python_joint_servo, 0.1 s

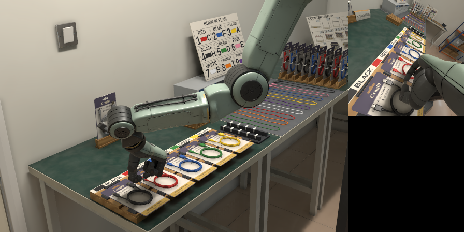R joints -38 17 67 -24 -105 145, 487 189 46, 16 6 -99, -28 -95 -10, 5, tips 22 37 129, 25 67 132, 8 54 76, -13 51 68. Torso joints 840. Base. Camera -150 1061 679, 48 -80 -37, -87 -50 -4
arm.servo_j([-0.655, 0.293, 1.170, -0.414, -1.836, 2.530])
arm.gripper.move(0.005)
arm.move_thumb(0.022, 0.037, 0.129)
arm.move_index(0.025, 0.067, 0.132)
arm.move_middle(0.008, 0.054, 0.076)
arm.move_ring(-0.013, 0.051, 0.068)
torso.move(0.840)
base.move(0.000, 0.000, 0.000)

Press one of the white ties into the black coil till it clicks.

arm.servo_j([-0.739, 0.404, 0.985, -0.402, -1.816, 2.628])
arm.gripper.move(0.000)
arm.move_thumb(0.023, 0.045, 0.126)
arm.move_index(0.026, 0.059, 0.127)
arm.move_ring(-0.013, 0.051, 0.067)
